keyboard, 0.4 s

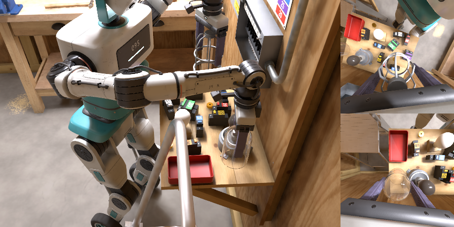R 198 750 660, 0 100 0, 9 0 100, 84. L 130 650 1001, 0 100 0, -50 0 86, 106. Base. Camera 902, -1 69 73, 100 2 0

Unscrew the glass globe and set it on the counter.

R> f57 x11 L> x12
